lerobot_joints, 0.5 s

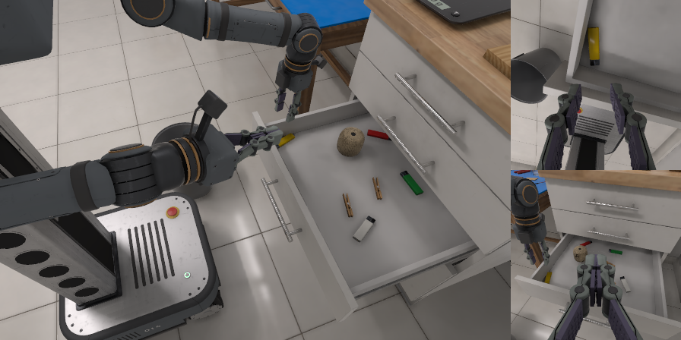R joints -52 0 137 48 -21 -52, 382 -157 841, 91 26 -31, 28 -96 0, 0. L joints 34 -13 41 -12 -82 27, 536 102 619, -10 4 -99, 29 -95 -7, 36. Torso joints 653. Camera 240 -480 1235, 20 55 -81, 94 -34 0
{"right_j1.pos": -52.0, "right_j2.pos": 0.0, "right_j3.pos": 137.3, "right_j4.pos": 48.5, "right_j5.pos": -20.5, "right_j6.pos": -51.8, "right_grip.pos": 0, "left_j1.pos": 34.2, "left_j2.pos": -12.7, "left_j3.pos": 41.1, "left_j4.pos": -12.0, "left_j5.pos": -82.3, "left_j6.pos": 27.2, "left_grip.pos": 34, "t1.pos": 652.9}

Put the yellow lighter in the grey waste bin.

{"right_j1.pos": -51.9, "right_j2.pos": 0.2, "right_j3.pos": 136.7, "right_j4.pos": 49.5, "right_j5.pos": -20.2, "right_j6.pos": -52.7, "right_grip.pos": 0, "left_j1.pos": 34.5, "left_j2.pos": -12.6, "left_j3.pos": 40.0, "left_j4.pos": -11.9, "left_j5.pos": -81.5, "left_j6.pos": 27.3, "left_grip.pos": 34, "t1.pos": 601.7}
